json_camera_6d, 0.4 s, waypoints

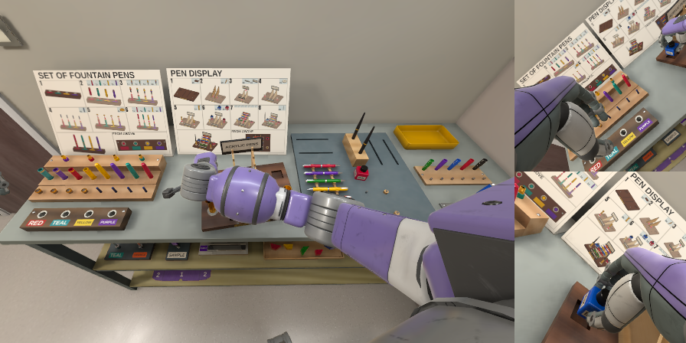R -157 15 674, 4 42 91, -19 -89 42, 30, tips 15 24 124, 23 69 125, 6 69 125, -10 43 56. L -501 50 380, 0 64 77, -16 76 -64, 28, tips 15 -25 124, 24 -68 125, 6 -68 125, -10 -40 66. Base. Head -21 50. Camera 590, 0 -64 -77
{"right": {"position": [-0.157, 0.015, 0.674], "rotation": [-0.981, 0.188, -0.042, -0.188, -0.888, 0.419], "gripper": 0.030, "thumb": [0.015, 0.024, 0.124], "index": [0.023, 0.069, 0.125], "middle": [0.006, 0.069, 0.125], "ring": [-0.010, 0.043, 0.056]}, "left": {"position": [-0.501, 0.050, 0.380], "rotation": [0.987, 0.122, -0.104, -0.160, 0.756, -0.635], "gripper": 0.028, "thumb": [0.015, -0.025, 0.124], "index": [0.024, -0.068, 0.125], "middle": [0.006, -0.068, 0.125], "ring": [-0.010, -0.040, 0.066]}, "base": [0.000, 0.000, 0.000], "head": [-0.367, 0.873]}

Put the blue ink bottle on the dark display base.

{"right": {"position": [-0.159, 0.024, 0.680], "rotation": [-0.976, 0.216, -0.001, -0.200, -0.900, 0.386], "gripper": 0.015, "thumb": [0.017, 0.049, 0.116], "index": [0.023, 0.057, 0.121], "middle": [0.006, 0.056, 0.121], "ring": [-0.010, 0.042, 0.057]}, "left": {"position": [-0.501, 0.050, 0.380], "rotation": [0.987, 0.122, -0.104, -0.160, 0.756, -0.635], "gripper": 0.028, "thumb": [0.015, -0.025, 0.124], "index": [0.024, -0.068, 0.125], "middle": [0.006, -0.068, 0.125], "ring": [-0.010, -0.040, 0.067]}, "base": [0.000, 0.000, 0.000], "head": [-0.366, 0.871]}
